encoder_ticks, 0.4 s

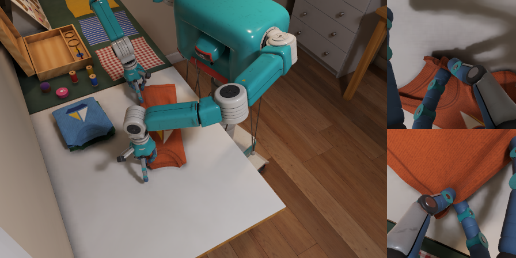R joints 100 55 -105 119 105 -57 108, 357 -159 32, -16 12 -98, 80 -56 -20, 0, tips 0 -3 125, 75 0 122, 0 11 126, -83 0 119. L joints 89 32 -86 61 -82 81 6, 571 148 33, -5 2 -100, 77 -64 -5, 0, tips 0 4 125, 76 0 122, 0 -10 125, -75 0 122. Torso joints 369. Base. Camera 915 739 982, -45 -47 -76, -72 69 0
3187,2679,850,3399,3247,1405,3281,0,0,-3,125,75,0,122,0,11,126,-83,0,119,3062,2411,1075,2742,1116,2974,2116,0,0,4,125,76,0,122,0,-10,125,-75,0,122,369,0,0,2048

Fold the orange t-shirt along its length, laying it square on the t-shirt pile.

3209,2678,862,3429,3255,1398,3314,0,0,9,118,76,0,122,0,-9,115,-85,0,117,3073,2448,1077,2800,1122,2987,2140,0,0,-9,118,76,0,122,0,7,116,-75,0,122,369,0,0,2048
